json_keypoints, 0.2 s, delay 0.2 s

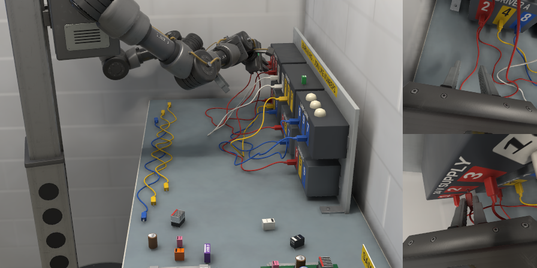R 694 151 188, 66 48 -58, -17 -66 -73, 13. L 565 225 96, 60 -16 -78, -26 -97 0, 37. Base. Camera -48 -1721 813, 23 88 -41, 96 -26 -2
{"right": {"points": [614.1, 94.0, 256.8, 696.4, 162.1, 199.8, 691.0, 140.4, 175.5]}, "left": {"points": [493.1, 244.3, 190.1, 558.0, 198.0, 96.0, 572.6, 252.9, 96.2]}, "base": [0.0, 0.0, 0.000]}

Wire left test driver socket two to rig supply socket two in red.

{"right": {"points": [622.4, 91.8, 257.1, 703.8, 155.6, 195.4, 700.5, 142.5, 180.7]}, "left": {"points": [493.4, 244.1, 190.0, 558.2, 197.8, 95.9, 572.9, 252.7, 96.1]}}
